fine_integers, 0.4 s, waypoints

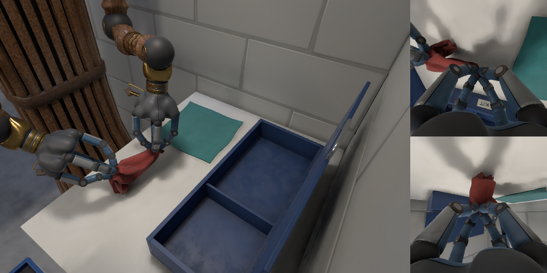R 401 -195 102, 62 48 -62, -9 83 55, 9, tips 0 -11 178, 12 3 178, 0 18 176, -11 3 178. L 437 -44 101, 2 -24 -97, -73 66 -18, 4, tips 0 11 178, 15 0 177, 1 -13 178, -14 -3 177. Base. Camera 879 -431 667, -40 61 -68, 83 56 1
40103,-19477,10177,1436,23512,7552,939,0,-1100,17779,1179,269,17767,-14,1800,17577,-1136,270,17806,43665,-4386,10122,12138,-27938,3492,426,0,1126,17806,1459,43,17740,80,-1259,17771,-1429,-263,17655,0,0,0

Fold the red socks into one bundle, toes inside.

39888,-19556,10198,1430,23468,7571,0,0,1010,16352,-2109,-2,15360,-27,-897,15712,2247,8,15296,43520,-4531,10163,12130,-28013,3646,0,0,-1136,16271,-1688,-50,15485,17,1931,15420,1613,2,15512,-7,-14,0
